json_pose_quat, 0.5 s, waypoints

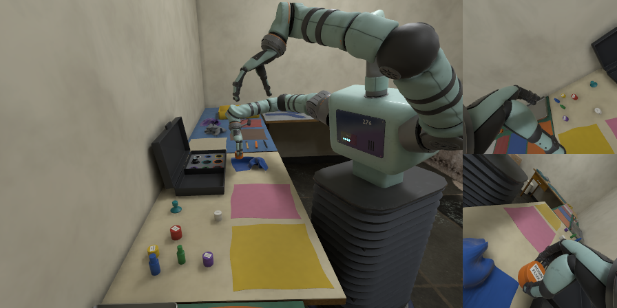R 348 -470 100, 0 1 -100, 34 94 0, 35, tips 13 13 104, 18 60 105, 3 61 105. L 497 -39 448, 0 0 -100, -100 0 0, 81, tips 13 10 103, 18 -89 104, 3 -90 105. Base. Camera 807 548 548, -35 -86 -38, -92 39 -4
{"right": {"position": [0.348, -0.470, 0.100], "rotation": [0.002, -0.175, -0.985, -0.002], "gripper": 0.035, "thumb": [0.013, 0.013, 0.104], "index": [0.018, 0.060, 0.105], "middle": [0.003, 0.061, 0.105]}, "left": {"position": [0.497, -0.039, 0.448], "rotation": [0.000, 0.707, -0.707, -0.001], "gripper": 0.081, "thumb": [0.013, 0.010, 0.103], "index": [0.018, -0.089, 0.104], "middle": [0.003, -0.090, 0.105]}, "base": [0.000, 0.000, 0.000]}

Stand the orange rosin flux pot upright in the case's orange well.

{"right": {"position": [0.419, -0.587, 0.084], "rotation": [0.000, -0.241, -0.970, -0.001], "gripper": 0.021, "thumb": [0.013, 0.028, 0.102], "index": [0.017, 0.052, 0.103], "middle": [0.003, 0.055, 0.104]}, "left": {"position": [0.496, -0.039, 0.448]}}
